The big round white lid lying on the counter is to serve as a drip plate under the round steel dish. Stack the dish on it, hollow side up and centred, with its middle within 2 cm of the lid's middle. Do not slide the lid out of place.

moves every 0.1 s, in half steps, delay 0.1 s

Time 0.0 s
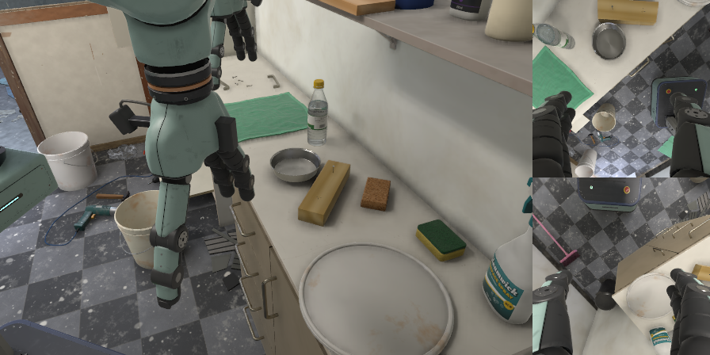C536 R478581335500600500533500594152t500408677i515590678m485590678e402482300 L477574460500600500467500406152t500592677i515409678m485409678e402461438

hold
Lt500502499i500498499m500498499
Lt500510494i500490495m500490495
Lt500520487i500480489m500480489
Lt500524483i500479487m500479487
Lt500519485i500481486m500481486
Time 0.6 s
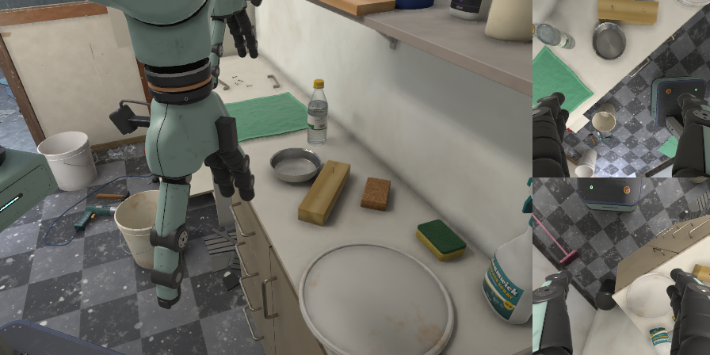C536 R478581335500600500533500594152t500408677i515590678m485590678e402482300 L477574461500600500467500406152t500606668i515396671m485396671e402461438

hold
Lt500504496
Lt500500499
Lt500496503i500501500m500501500
L504506500500500498500t500492506i500505502m500505502
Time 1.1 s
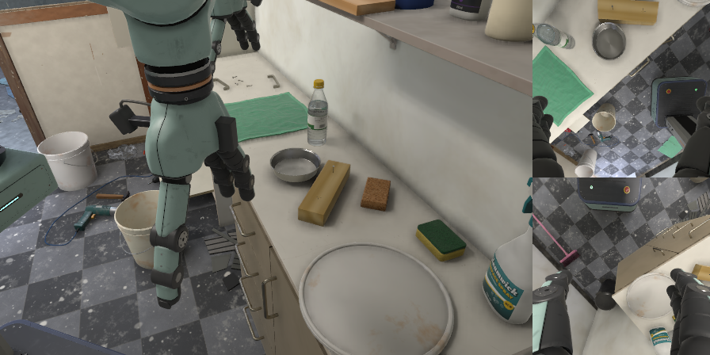C536 R478581335500600500533500594152t500408677i515590678m485590678e402482300 L477574461500600500467500406152t500619656i515382661m485382661e402461438

L512516500500498496500t500490509i500508505m500508505
L522534500498496494500t500489509i500509506m500509506
L534550498496494488500t500494505i500505504m500505504
L544566498496492484500t500495504i500505504m500505504
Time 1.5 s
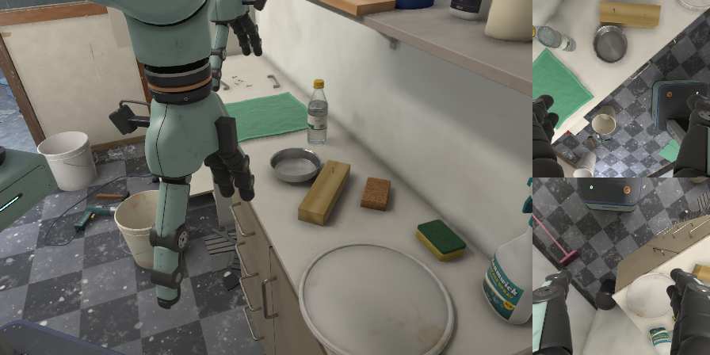C536 R478581335500600500533500594152t500408677i515590678m485590678e402482300 L479577460503600499469500405152t500610665i515390665m485390665e405462438

L552576498496490478500t500497503i500505504m500505504
L556582498496488474500t500497502i500503502m500503502
L556584498494486472500t500489506i500509505m500509505
L558584496494486472500t500499500i500502501m500502501
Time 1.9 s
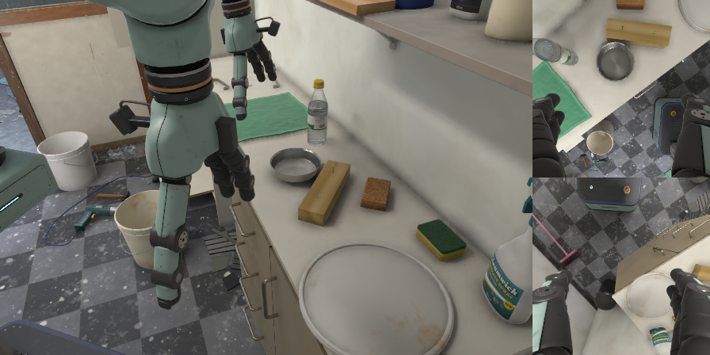C536 R478581335500600500533500594152t500408677i515590678m485590678e402482300 L490593460516599497475501403152t500605669i515396670m485396670e414468440

L560582498496486474500
L558576498496488476500
L552566498496492480500
L540550500498494486500
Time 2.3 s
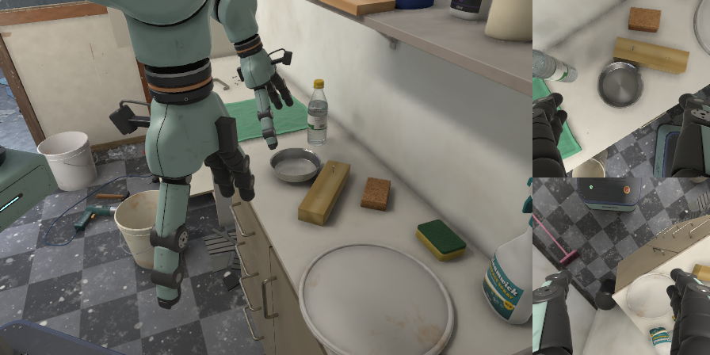C536 R478581335500600500533500594152t500408677i515590678m485590678e402482300 L505613459535594495486500401152t500603669i515398671m485398671e425482447

L530532500
L518516500
hold
hold
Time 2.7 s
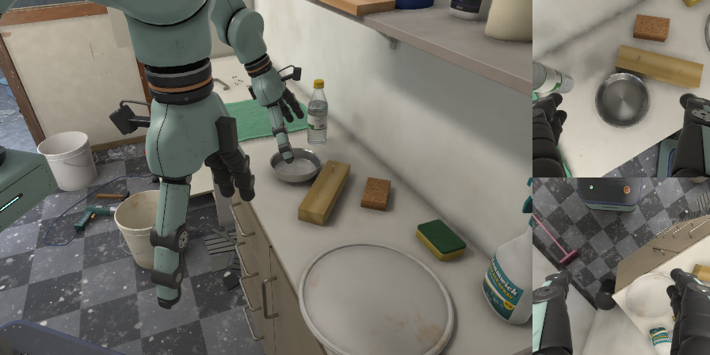C536 R478581335500600500533500594152t500408677i515590678m485590678e402482300 L510619459539592495488500401152t500603669i515398671m485398671e428486449

hold
L500500498
hold
L500500498
L500500498
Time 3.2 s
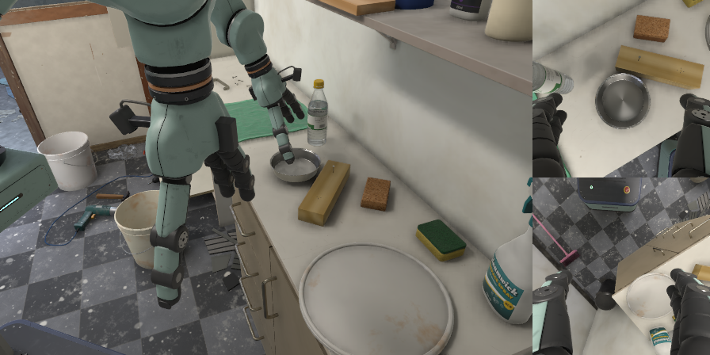C536 R478581335500600500533500594152t500408677i515590678m485590678e402482300 L510619459539592495488500401152t500603669i515398671m485398671e428486449

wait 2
L500502500t500501499i500499499m500499499
L500514500t500498502i500502502m500502502
L500530498t500494504i500506504m500506504
L502548498t500491506i500509506m500509506
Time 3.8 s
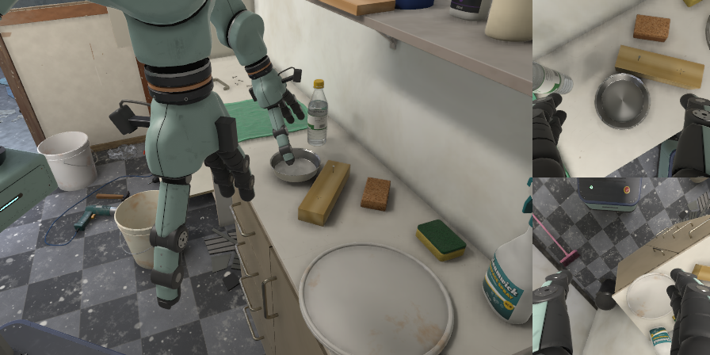C536 R478581335500600500533500594152t500408677i515590678m485590678e402482300 L510620459539592495488500401152t500604669i515398671m485398671e429487449

L504558498t500489506i500511506m500511506
L504558498t500490504i500511504m500511504
L504548500t500491502i500511502m500511502
L506536498i500507501m500507501
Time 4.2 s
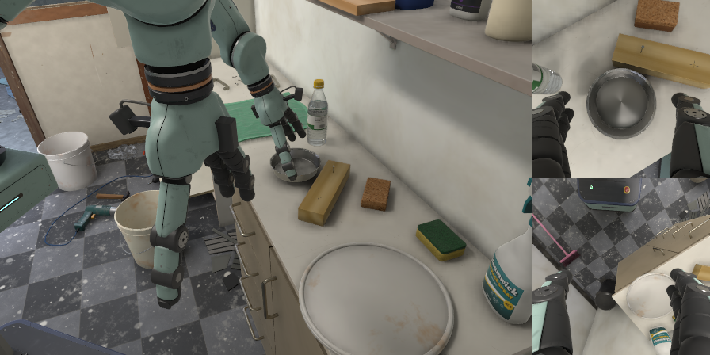C536 R478581335500600500533500594152t500408677i515590678m485590678e402482300 L511633458539592495488500401152t500590676i515411678m485411678e434497453

L504526498t500497500i500504500m500504500
L502514500t500499500i500501500m500501500
Lt500495502i500506501m500506501
Lt500500499i500501500m500501500
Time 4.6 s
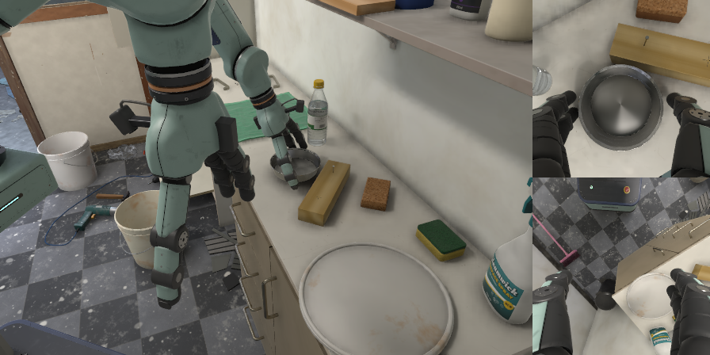C536 R478581335500600500533500594152t500408677i515590678m485590678e402482300 L512638458539592495488500401146t500586677i515417678m485417678e436500453

Lt500499500
Lt500494501i500504501m500504501
Lt500499500i500498500m500498500
hold
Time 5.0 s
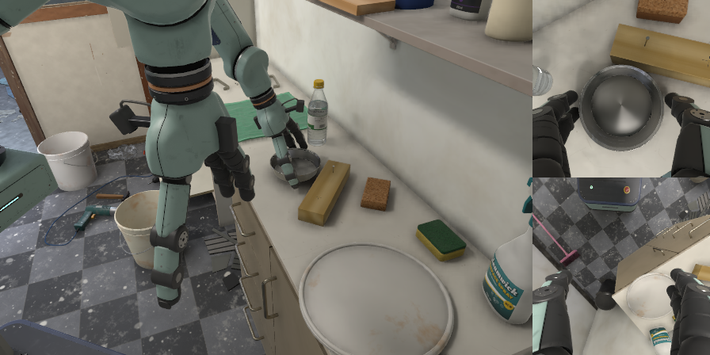C536 R478581335500600500533500594152t500408677i515590678m485590678e402482300 L512638458539592495488500401138t500581678i515421679m485421679e436500454

Li500497499m500497499
L500498502
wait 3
Lt500496500i500503500m500503500
Lt500495500i500505500m500505500
Li500505500m500505500
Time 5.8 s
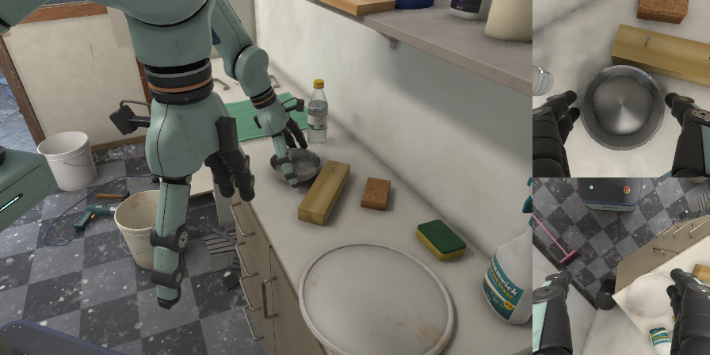C536 R478581335500600500533500594152t500408677i515590678m485590678e402482300 L512637459539592495488500401139t500581677i515420678m485420678e436500454

Lt500498500i500505500m500505500
Lt500498500i500505500m500505500
Li500505500m500505500
Lt500497500i500505500m500505500
Lt500497500i500505500m500505500
Lt500497499i500499500m500505500
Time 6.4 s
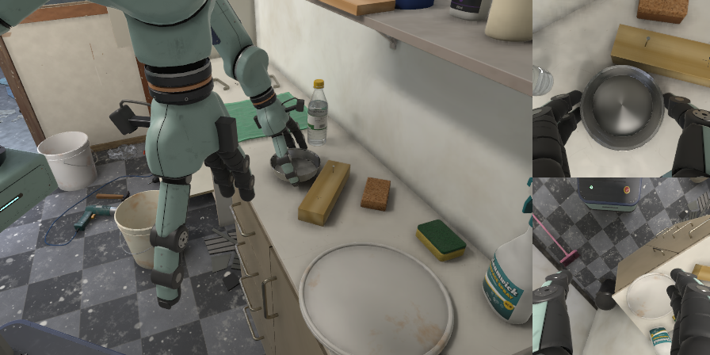C536 R478581335500600500533500594152t500408677i515590678m485590678e402482300 L512638459539592495488500401124t500576677i515429678m485430678e436500454

Lt500502500i500499500m500505500
Lt500500499i500501500m500501500
Lt500491502i500508501m500505501
Lt500482502i500514501m500512501
Lt500477502i500518501m500518501
L498494500
L498482498t500477501i500519501m500519501
L500462498
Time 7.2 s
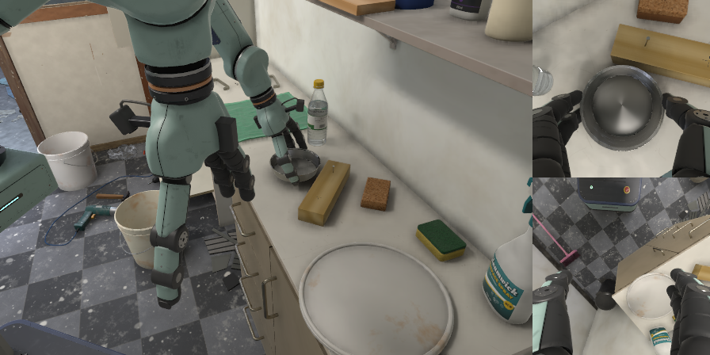C536 R478581335500600500533500594152t500408677i515590678m485590678e402482300 L512637459539592495488500401119t500573677i515430678m485433678e435500454

L500442498t500478501
L498426494
L498418484
L496418476
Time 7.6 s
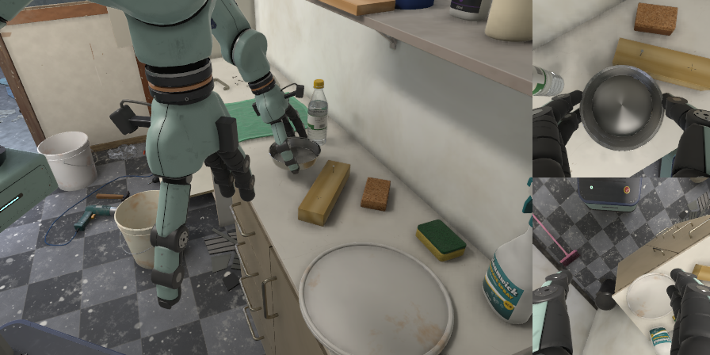C536 R478581335500600500533500594152t500408677i515590678m485590678e402482300 L512626458539592495488500401119t500573677i515430678m485433678e432491450

L496424468
L496438466
L498456472
L498476482
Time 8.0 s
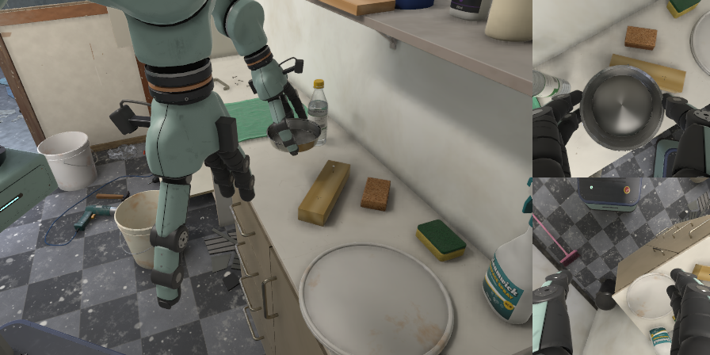C536 R478581335500600500533500594152t500408677i515590678m485590678e402482300 L511609451540592495488500401119t500573677i515430678m485433678e426478441

hold
hold
L500498500
hold
L502498492
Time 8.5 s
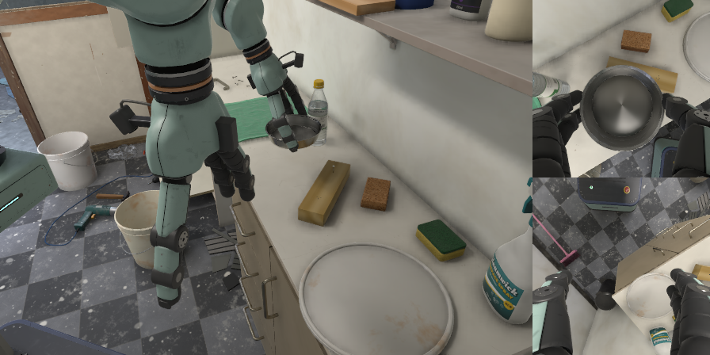C536 R478581335500600500533500594152t500408677i515590678m485590678e402482300 L511608449539592495488500401119t500573677i515430678m485433678e426478440

L506500480
L512504462500504500500
L518508444500508500500
L524512424500512500500
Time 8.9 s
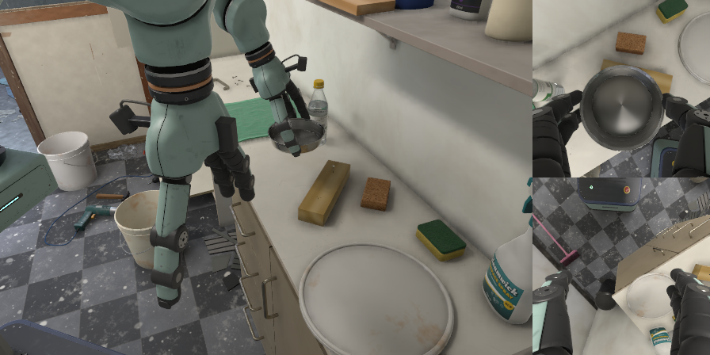C536 R478581335500600500533500594152t500408677i515590678m485590678e402482300 L513609442539592494485500401119t500573677i515430678m485433678e428478436

L528514410500516500500
L532514404500520500500
L533514402500522500500
L533514402500522500500
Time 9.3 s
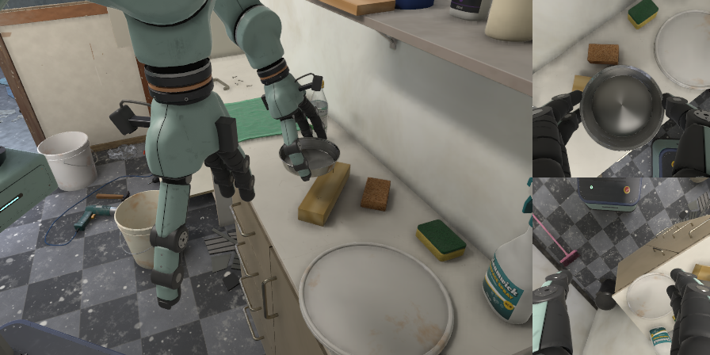C536 R478581335500600500533500594152t500408677i515590678m485590678e402482300 L520612421538592489471500404119t500573677i515430678m485433678e435482428

L533512402500524498500
L533514402498524498500
L535514402498524500500
L534514404500524500500e532532466
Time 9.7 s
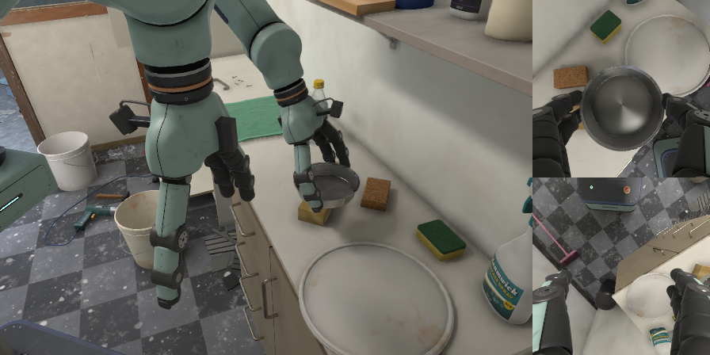C536 R478581335500600500533500594152t500408677i515590678m485590678e402482300 L527616400535592482455500411119t500573677i515430678m485433678e441487420

L535514402500524498500e530534464
L532518404500522498500e530538460
L533520402500520500500e530542456
L532526404500518500500e532548456
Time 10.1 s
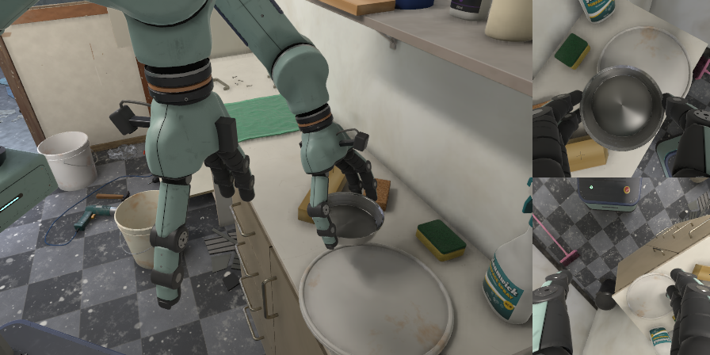C536 R478581335500600500533500594152t500408677i515590678m485590678e402482300 L533619381532592477442500419119t500573677i515430678m485433678e446493413

L530534408498518500500e532554454
L526540420498514498500e528554456
L522542438500506498500e522550460
L514540458
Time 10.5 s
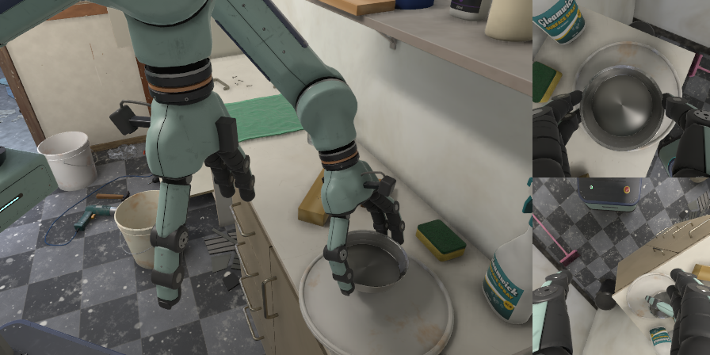C536 R478581335500600500533500594152t500408677i515590678m485590678e402482300 L539628363529592473433500426119t500573677i515430678m485433678e453505403

L506532480
L502524496
L500518500
L498514500
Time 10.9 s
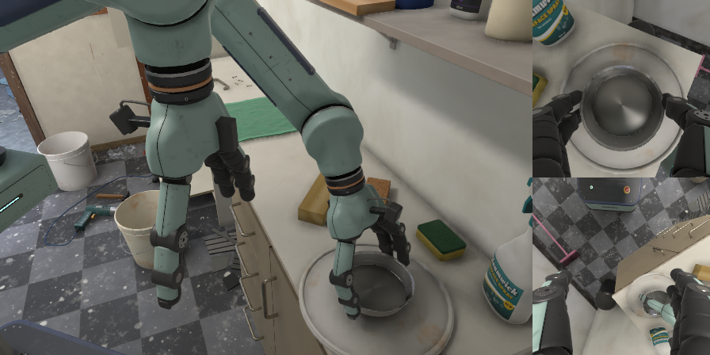C536 R478581335500600500533500594152t500408677i515590678m485590678e402482300 L540635358529592473433500426119t500573677i515430678m485433678e456513398

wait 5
L500500500t500489501i500510501m500509501
Lt500499500i500500501m500500501
Lt500501500i500499500m500499500
hold
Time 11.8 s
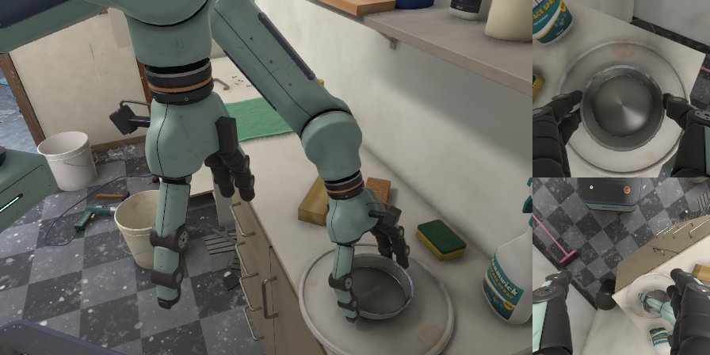C536 R478581335500600500533500594152t500408677i515590678m485590678e402482300 L540636358530592473433500426124t500576676i515428678m485431678e456513398

Li500499500m500499500
Lt500500501
Lt500504500i500495500m500495500
Lt500508500i500493500m500491500
Lt500509500i500491500m500488500
Lt500508500i500490500m500488500
Lt500505500m500492500
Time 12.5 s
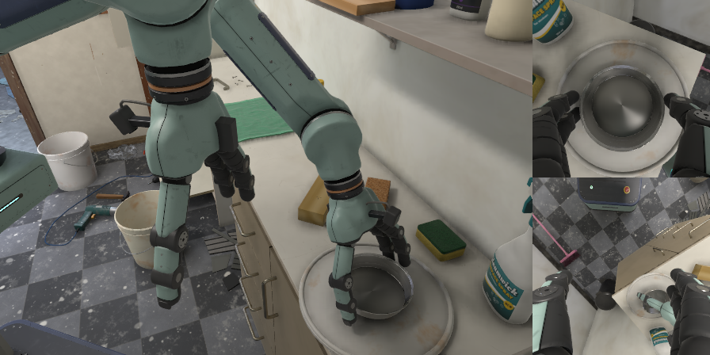C536 R478581335500600500533500594152t500408677i515590678m485590678e402482300 L540636358529592473433500426139t500583676i515421678m485422678e456513398

Lm500496500
hold
hold
L500492500
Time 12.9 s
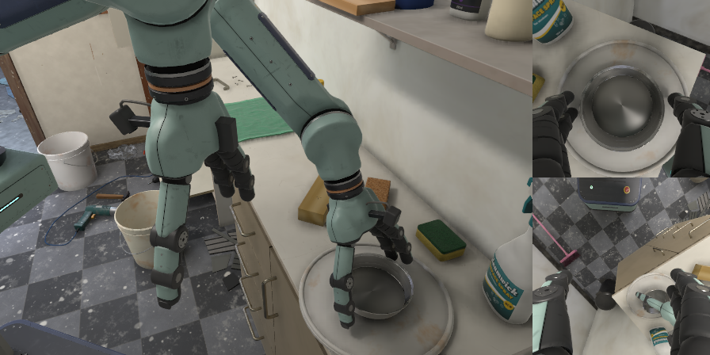C536 R478581335500600500533500594152t500408677i515590678m485590678e402482300 L540636358529592473433500426152t500588676i515414678m485414678e456513398

L500480500
L498460502
L494442504
L488430510
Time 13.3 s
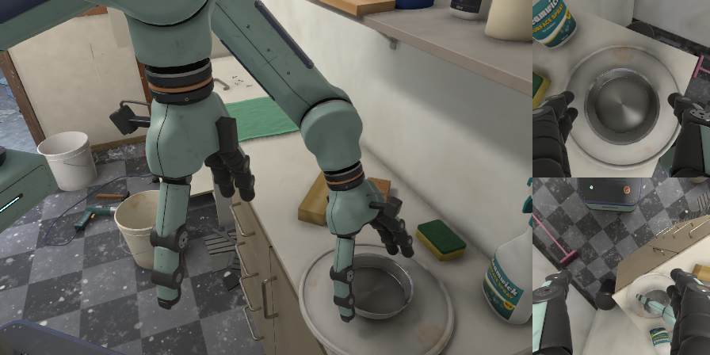C536 R478581335500600500533500594152t500408677i515590678m485590678e402482300 L540630359530592473433500426152t500588676i515414678m485414678e455510398

L480430516
L474432524
L470438528
L470450526
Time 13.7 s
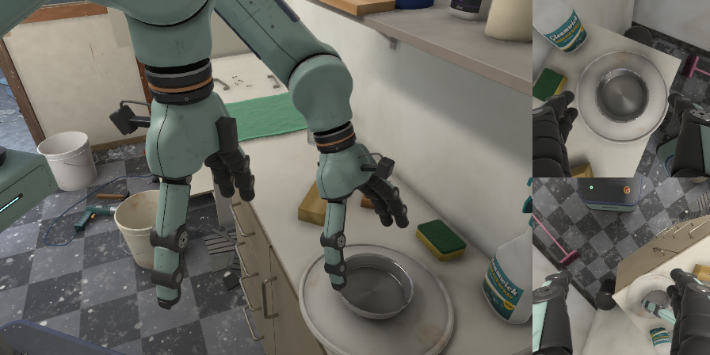C536 R478581335500600500533500594152t500408677i515590678m485590678e402482300 L534613364530592473433500426152t500588676i515414678m485414678e447494403

L476466520
L484480512
L494492506
hold
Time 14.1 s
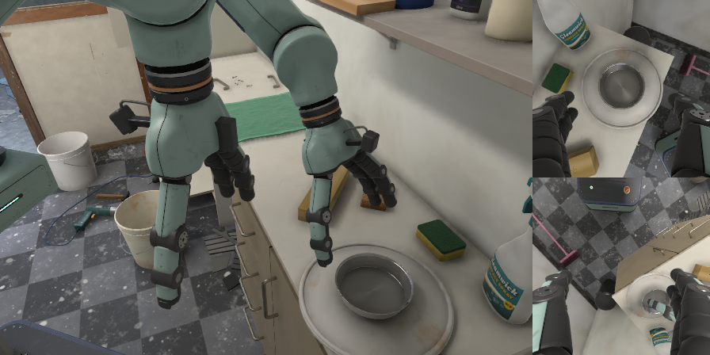C536 R478581335500600500533500594152t500408677i515590678m485590678e402482300 L531608367530592473433500426152t500588676i515414678m485414678e444489406

hold
hold
hold
hold
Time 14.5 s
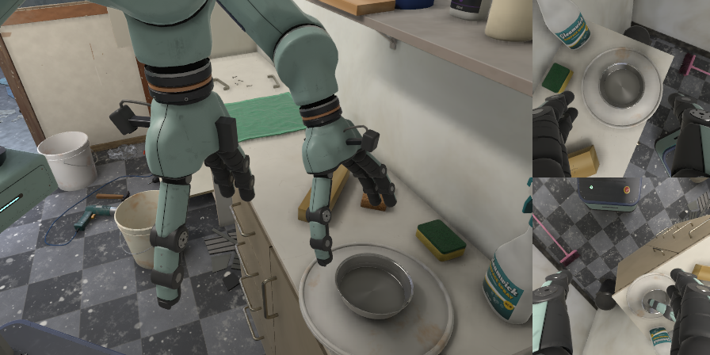C536 R478581335500600500533500594152t500408677i515590678m485590678e402482300 L531608367530592473433500426152t500588676i515414678m485414678e444489406

hold
hold
hold
hold
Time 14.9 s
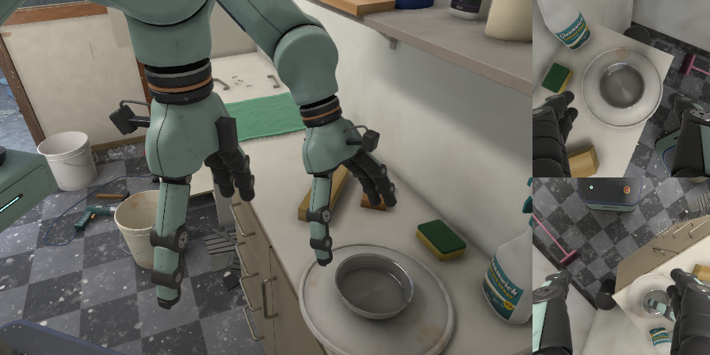C536 R478581335500600500533500594152t500408677i515590678m485590678e402482300 L531608367529592473433500426152t500588676i515414678m485414678e444489406

done
